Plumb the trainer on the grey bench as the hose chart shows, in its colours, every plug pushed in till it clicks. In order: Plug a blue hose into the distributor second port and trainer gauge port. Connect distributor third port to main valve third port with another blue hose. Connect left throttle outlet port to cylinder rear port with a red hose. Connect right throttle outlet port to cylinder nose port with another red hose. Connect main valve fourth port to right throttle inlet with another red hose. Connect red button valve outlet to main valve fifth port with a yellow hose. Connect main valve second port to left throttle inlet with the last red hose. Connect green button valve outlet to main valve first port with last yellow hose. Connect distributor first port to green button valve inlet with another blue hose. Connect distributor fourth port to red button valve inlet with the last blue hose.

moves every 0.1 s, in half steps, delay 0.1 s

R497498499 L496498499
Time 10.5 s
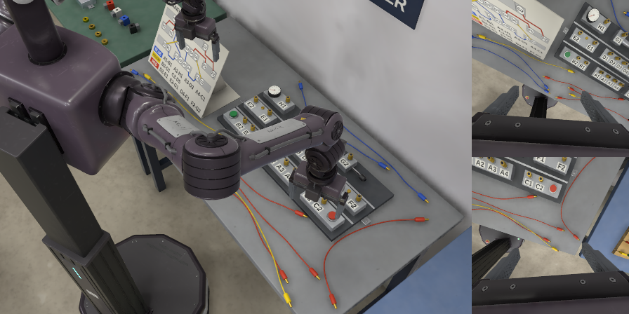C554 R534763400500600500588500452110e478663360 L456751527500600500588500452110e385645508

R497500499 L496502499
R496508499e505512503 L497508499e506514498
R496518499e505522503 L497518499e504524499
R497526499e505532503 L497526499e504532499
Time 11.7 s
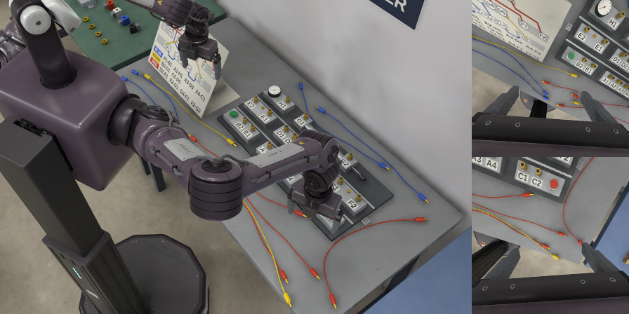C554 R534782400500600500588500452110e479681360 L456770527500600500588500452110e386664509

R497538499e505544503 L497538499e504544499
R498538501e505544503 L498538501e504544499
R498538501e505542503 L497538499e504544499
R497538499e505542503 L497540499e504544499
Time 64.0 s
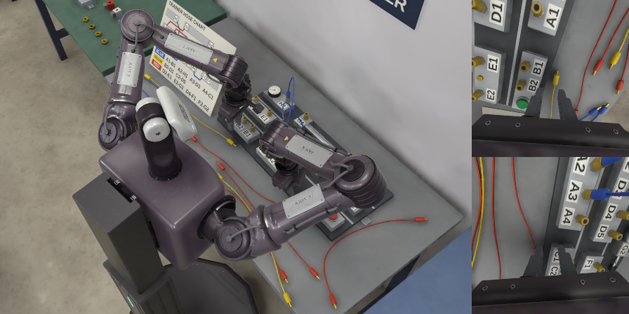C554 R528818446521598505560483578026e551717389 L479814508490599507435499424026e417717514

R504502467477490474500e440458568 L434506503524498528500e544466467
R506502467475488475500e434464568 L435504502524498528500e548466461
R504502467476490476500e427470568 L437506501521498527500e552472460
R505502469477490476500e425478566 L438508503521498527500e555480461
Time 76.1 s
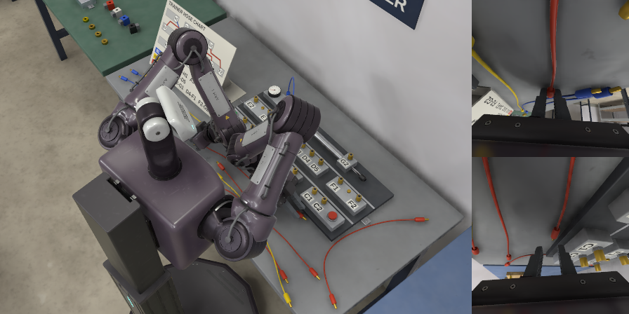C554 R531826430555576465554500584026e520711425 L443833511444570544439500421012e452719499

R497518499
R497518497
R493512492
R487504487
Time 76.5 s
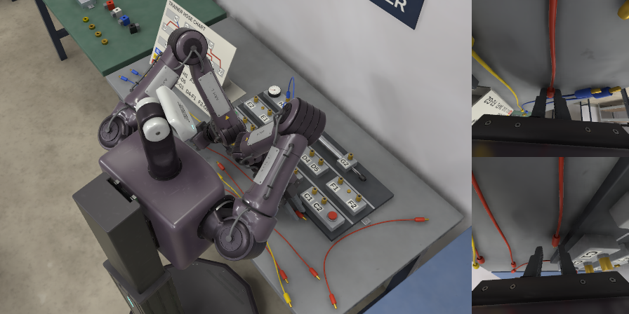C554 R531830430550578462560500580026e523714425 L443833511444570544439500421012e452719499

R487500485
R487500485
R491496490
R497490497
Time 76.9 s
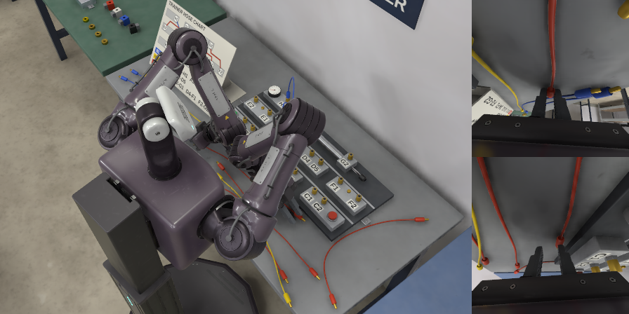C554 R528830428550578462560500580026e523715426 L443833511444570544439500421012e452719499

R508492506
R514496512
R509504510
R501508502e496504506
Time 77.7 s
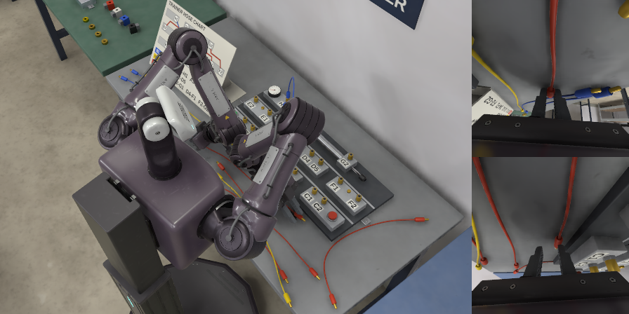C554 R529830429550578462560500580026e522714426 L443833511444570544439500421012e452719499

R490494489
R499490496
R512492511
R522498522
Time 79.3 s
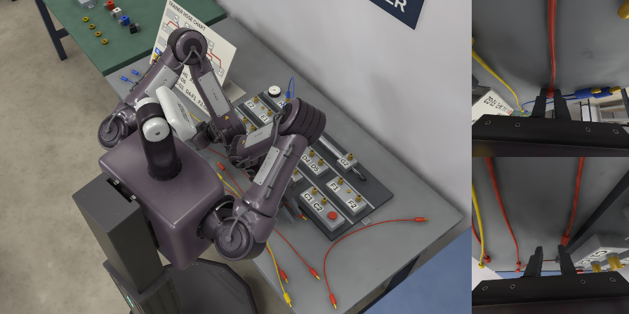C554 R528829428550578462560500580026e523714425 L443833511444570544439500421012e452719499

R500518500
R497522499501500502474
R499524498
hold
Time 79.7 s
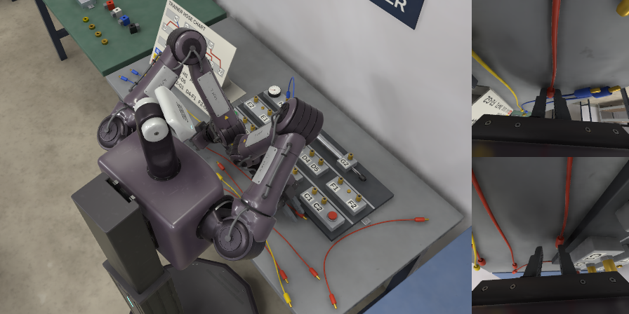C554 R530831430552577462560499580026e522715427 L443833511444571544439500421012e452719499

hold
hold
hold
hold
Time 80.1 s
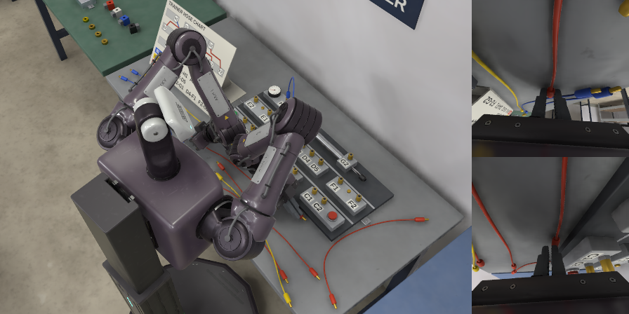C554 R530831430552576462560498580000e522716427 L443833511444571543439500421012e452720499

hold
hold
hold
hold
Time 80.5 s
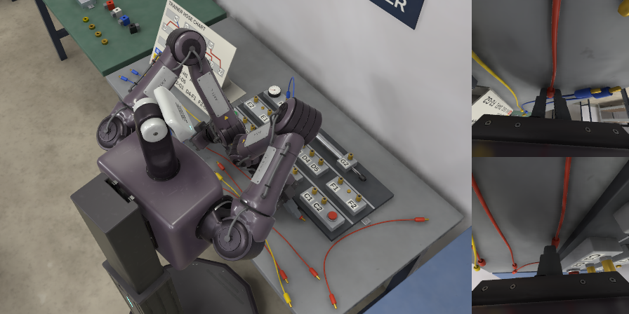C554 R530831430552577462560499580000e522716427 L443833511444571544439500421012e452720499

hold
hold
hold
R504518499501500504526
R504514499
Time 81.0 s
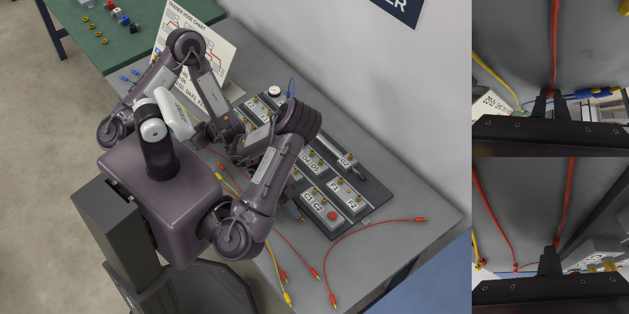C554 R530831430552577462560499580000e522716427 L443833511444571544439500421012e452720499

R504500499
R503482497
R501462496
R496454495
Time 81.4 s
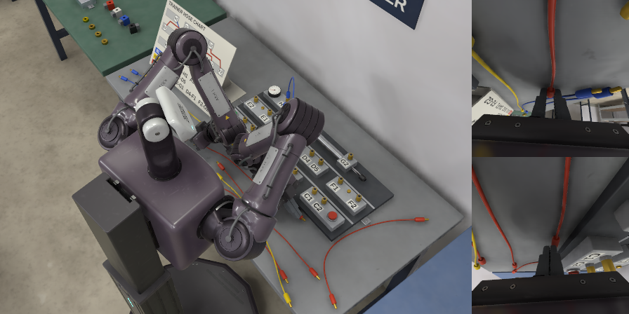C554 R530830430551577462560500580000e523714425 L443833511444570544439500421012e452720499

R497470497
R497490499
hold
hold
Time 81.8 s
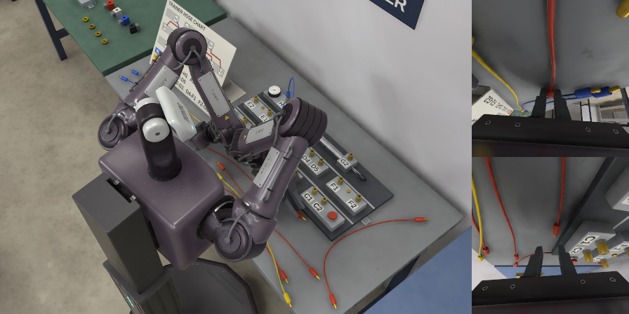C554 R530823429550578462560500580026e523710421 L443833511444570544439500421012e452719499

hold
hold
hold
hold
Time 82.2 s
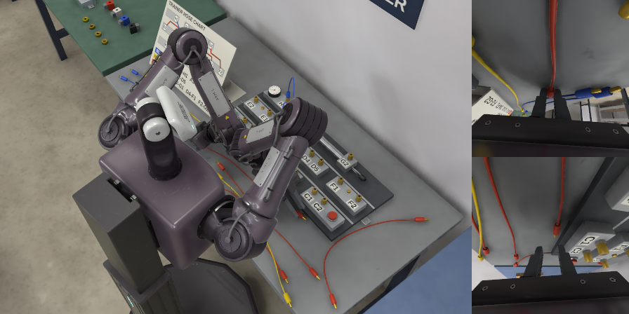C554 R530823430550578462560500580026e523710421 L443833511444570544439500421012e452719499

hold
hold
hold
R500510500503508503500
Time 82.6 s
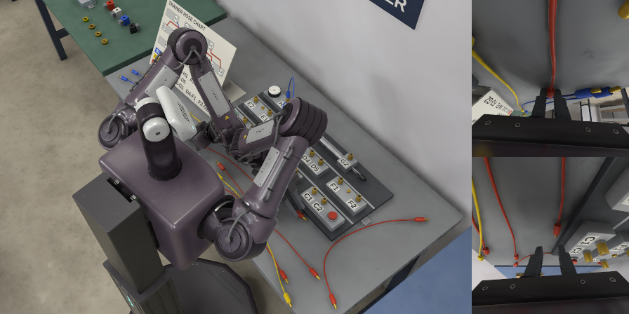C554 R530823430550578462560500580026e523710421 L443833511444570544439500421012e452719499

R499520503504518507500
R501524502504518507500e516516503
R500524500503512503500
R497520499503506501500
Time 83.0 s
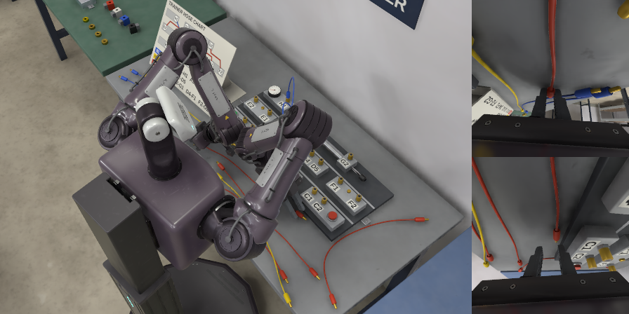C554 R530827430544580459568501574026e526712421 L443833511444570544439500421012e452719499

R497516497
R494510494
R487504487
R484500484
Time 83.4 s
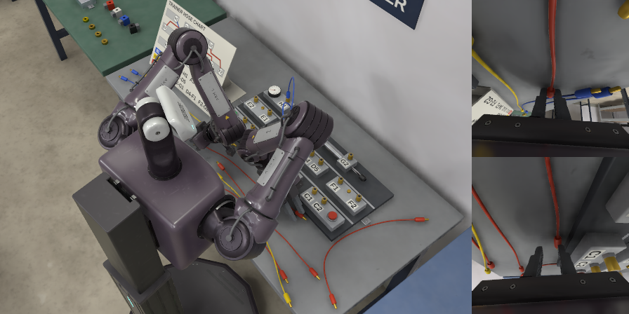C554 R530830430542581459570500572026e527714423 L443833511444570544439500421012e452719499

R487500485
R493494492
R497490497
R506492506
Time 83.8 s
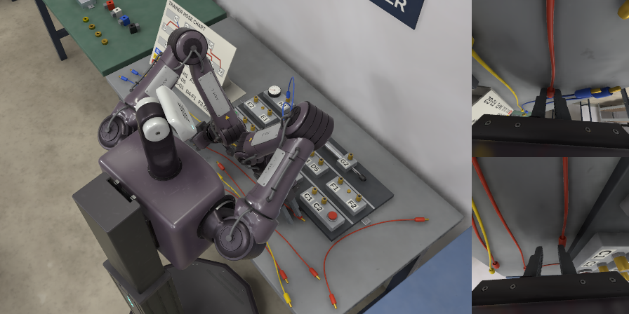C554 R527830427542581459570500572026e527714422 L443833511444570544439500421012e452719499

R515498514
R512504511
R503508503
R493506492
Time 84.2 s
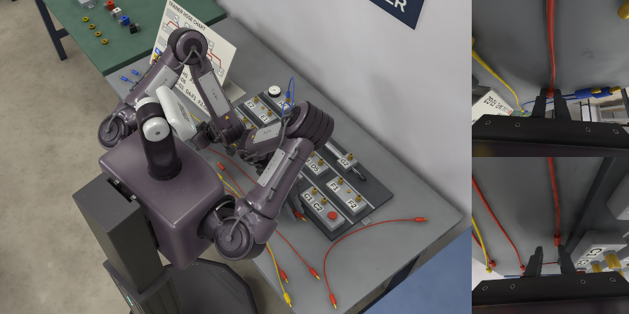C554 R530830430542581459570500572026e527714422 L443833511444570544439500421012e452719499

R484502482
R480500477
R483500480
R489494487
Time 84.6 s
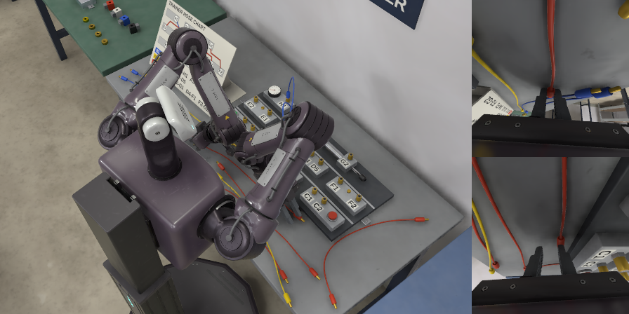C554 R527831427542581459569500572026e527715422 L443833511444570544439500421012e452719499

R497490497
R513492515e493492498
R525498525
R519506519
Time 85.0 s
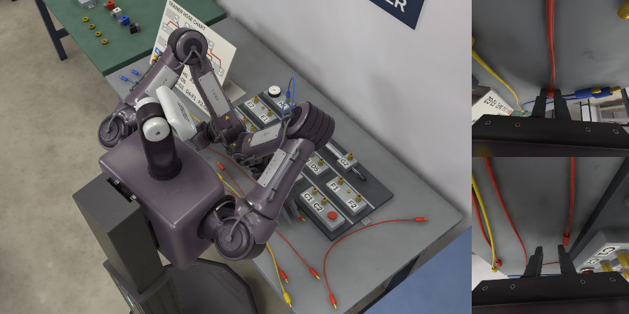C554 R527829427542581459569500572026e527714422 L443833511444570544439500421012e452719499

R506514506
R500518500
R499522496500500500474
R499522496
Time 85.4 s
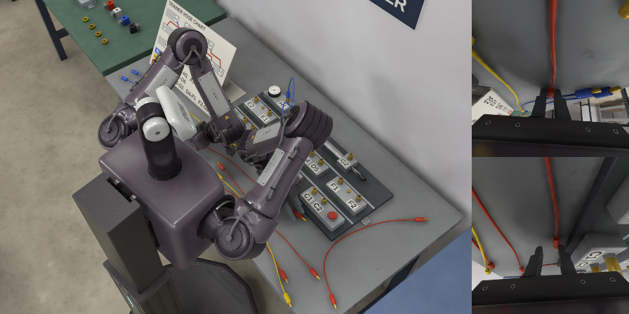C554 R530831430543581459570500572026e527715423 L443833511444571544439500421012e452719499

hold
hold
hold
hold
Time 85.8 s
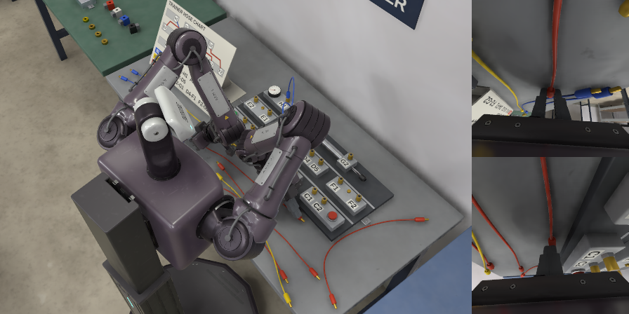C554 R530831430544580459570499571000e526715424 L443833511444571544439500421012e452720499

hold
hold
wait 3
R496520495502498506526
R496514495
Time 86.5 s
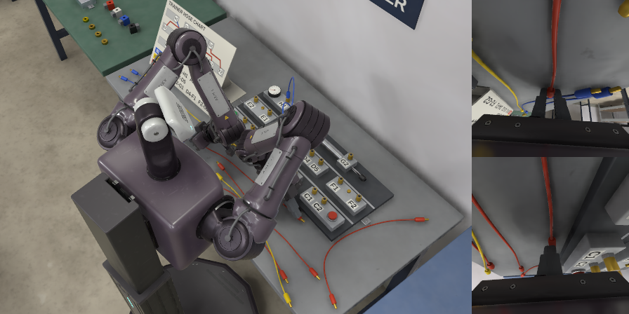C554 R530831430544580458570499571000e526715424 L443833511444571544439500421012e452720499

R496500495
R499484496
R499464498
R497454497
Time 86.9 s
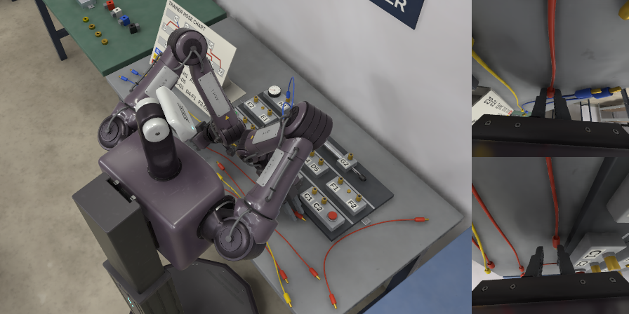C554 R530829430543581459569500572026e527714422 L443833511444570544439500421012e452720499

R497468497
hold
hold
hold
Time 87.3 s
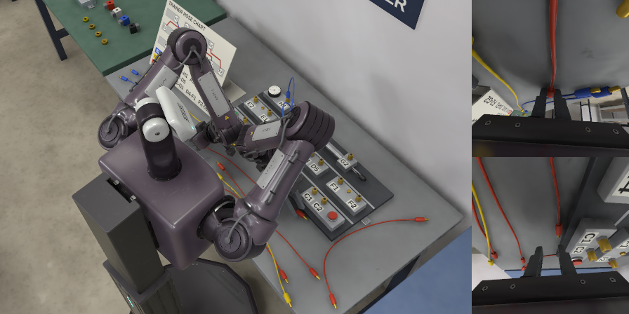C554 R530823430542581460569500572026e527709418 L443833511444570544439500421012e452719499

hold
hold
hold
R497518499500502500500
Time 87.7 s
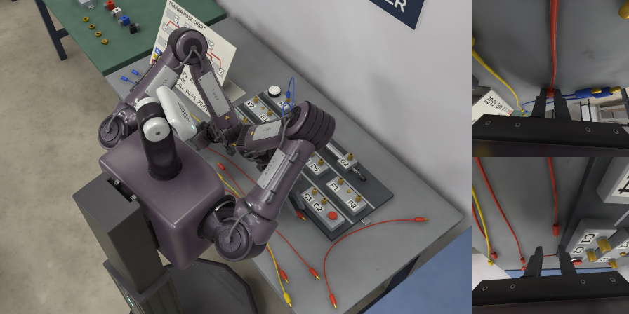C554 R530823430542581459569500572026e527710418 L443833511444570544439500421012e452719499

R500534500498504501500
R501536502e497524524
R499528498
R491514492
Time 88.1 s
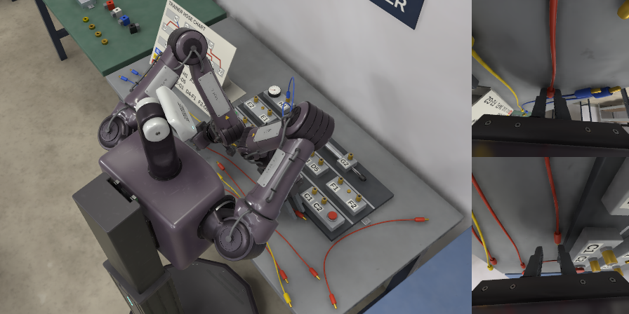C554 R530829430541581458571501571026e527714422 L443833511444570544439500421012e452719499

R487504487
R487502485
R487500485
R490496489
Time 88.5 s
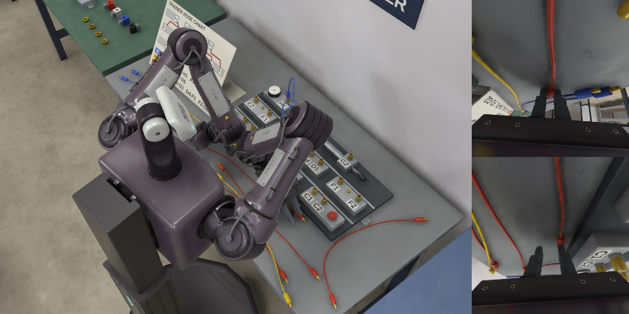C554 R528830428542581458571500571026e527715423 L443833511444570544439500421012e452719499

R499490496
R511492509
R518498517
R513504513
